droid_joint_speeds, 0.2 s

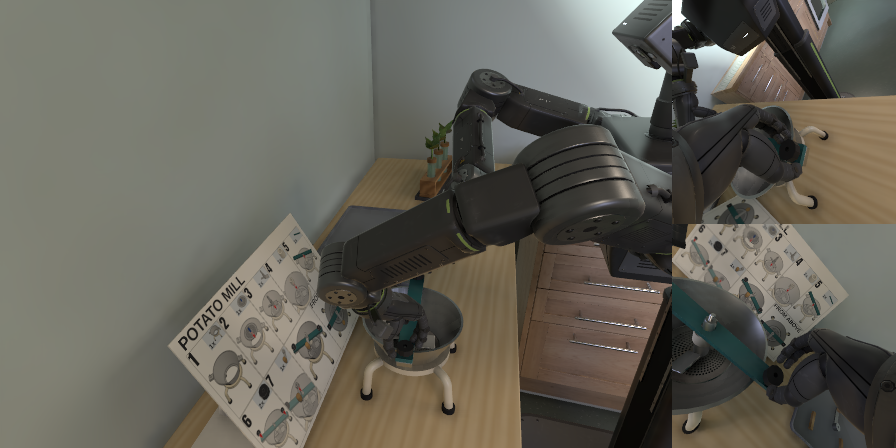R joints 112 -1 -109 103 69 -71 104, 454 122 1001, 0 0 -100, 99 12 0, 32, tips 13 17 104, 20 62 105, 6 62 105, -8 34 55, -17 33 50. L joints -45 138 11 87 -16 79 45, 437 337 994, 0 0 -100, 64 77 0, 36, tips 12 -15 104, 20 -63 106, 5 -64 106, -8 -34 56, -18 -32 50. Torso joints 720. Base. Camera 340 841 1498, 33 -82 -47, -94 -33 -7

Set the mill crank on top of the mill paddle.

[-0.27, 1.26, -0.07, 0.62, -0.42, 1.04, -0.64, 0.57, 0.000, 0.006, 0.000, 0.000, 0.000, 0.000, 0.000, 0.000, 0.000, 0.000, 0.000, 0.000, 0.000, 0.000, 0.000, 0.40, -0.17, -0.30, 0.27, 0.30, -0.49, 0.75, 0.54, 0.000, 0.000, 0.000, 0.000, 0.000, 0.000, 0.000, 0.000, 0.000, 0.000, 0.000, 0.000, 0.000, 0.000, 0.000, -0.001, 0.000, 0.000, 0.00]
